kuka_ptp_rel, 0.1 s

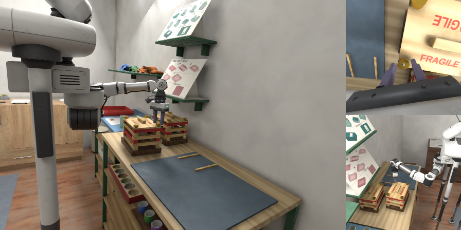R joints -78 96 79 103 81 100 133, 681 213 194, 0 0 -100, -34 94 0, 41. Torso joints 646. Base. Camera 116 -753 490, 55 80 -21, 83 -55 9

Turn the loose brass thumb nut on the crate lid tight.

PTP_REL {A1 -0.42, A2 1.87, A3 -0.98, A4 -0.32, A5 -2.08, A6 0.53, A7 0.24}
